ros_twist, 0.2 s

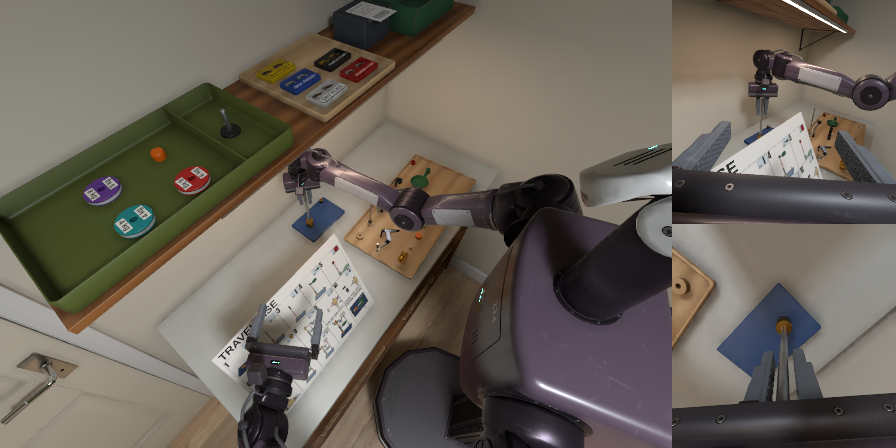R 680 -303 160, 0 0 -100, 84 54 0, 19. L 480 112 346, 28 -96 -8, -96 -28 3, 110. Base. Camera 272 276 988, 27 -52 -81, -92 -40 -5

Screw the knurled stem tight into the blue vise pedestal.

right_twist: {linear: {x: 0.000, y: 0.000, z: 0.000}, angular: {x: -0.01, y: 0.01, z: 0.03}}
right_gripper: {position: 0.000}
left_twist: {linear: {x: 0.000, y: 0.000, z: 0.000}, angular: {x: 0.00, y: 0.00, z: 0.00}}
left_gripper: {position: 0.110}
cmd_vel: {linear: {x: 0.000, y: 0.000}, angular: {z: 0.00}}
